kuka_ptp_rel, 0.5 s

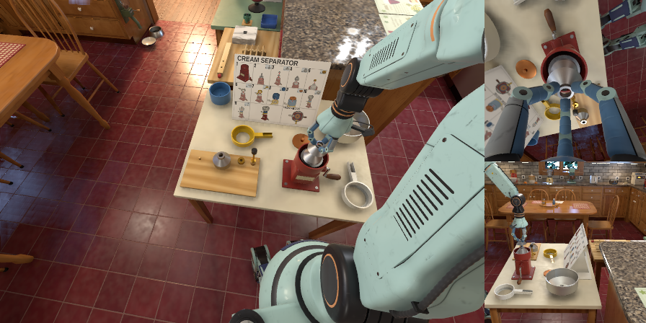R joints 18 10 124 5 40 -136, 349 -109 259, -1 2 -100, -40 91 2, 21, tips 0 -18 146, 16 10 146, -16 9 147. Torso joints 283. Base. Camera 36 201 795, 47 -7 -88, -15 -99 0

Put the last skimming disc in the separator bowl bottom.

PTP_REL {A1 0.76, A2 4.60, A3 0.71, A4 3.20, A5 -4.37, A6 -3.91}
GRIP(6.5)
